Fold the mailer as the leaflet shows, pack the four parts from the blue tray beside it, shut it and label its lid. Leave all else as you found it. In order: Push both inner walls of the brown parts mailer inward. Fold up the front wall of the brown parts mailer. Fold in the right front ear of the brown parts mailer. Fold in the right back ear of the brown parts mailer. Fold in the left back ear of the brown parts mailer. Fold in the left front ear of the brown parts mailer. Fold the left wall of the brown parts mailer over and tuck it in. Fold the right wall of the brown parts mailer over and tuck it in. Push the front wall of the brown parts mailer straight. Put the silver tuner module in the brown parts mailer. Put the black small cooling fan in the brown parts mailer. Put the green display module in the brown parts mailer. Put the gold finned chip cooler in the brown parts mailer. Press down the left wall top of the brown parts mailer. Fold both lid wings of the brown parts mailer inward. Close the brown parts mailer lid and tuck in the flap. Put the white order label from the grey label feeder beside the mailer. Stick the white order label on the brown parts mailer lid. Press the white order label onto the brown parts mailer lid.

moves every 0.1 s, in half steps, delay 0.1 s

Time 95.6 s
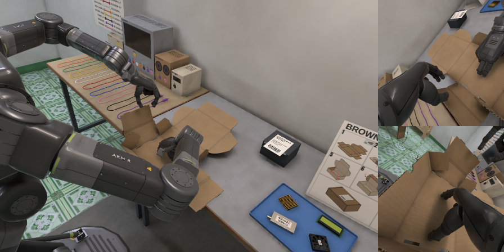C537 R490682430499600504441496580096t515486622i524606624m506606625r490540566l478539560e500613336 L467643471499600496405498469036t515479624i524427626m506427626r490460566l479461560e375579496

L534510503496540498500
L534510505496540500500
L534510505498540500500
L534514503498540498500
L530518503498540498500
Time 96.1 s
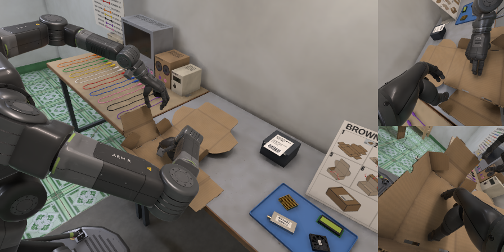C537 R490682430499600504441496580096t515486622i524606624m506606625r490540566l478539560e500613337 L476645472498600494400498508036t515479624i524427626m506427626r490460566l479461560e380581494

L528520505498540500500
L526520505498540500500
L526524505496542500500
L524526506498542500500
L522528508498540500500
